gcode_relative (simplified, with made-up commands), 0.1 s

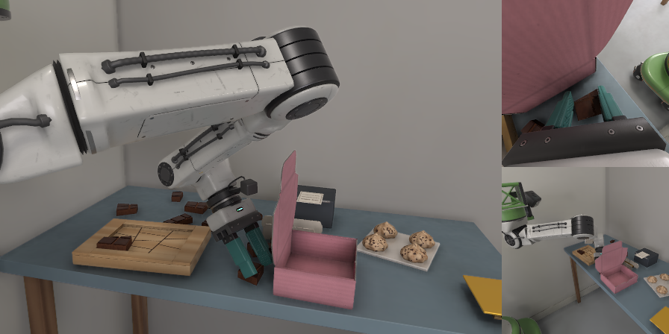R 736 -220 29, -28 -56 -78, -89 45 1, 47. Camera 65 -319 402, 95 17 -26, 18 -98 3

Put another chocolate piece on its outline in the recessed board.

G91 G1 X0.8 Y3.0 Z10.6 A0.1 B-0.5 C-1.5 S41.3
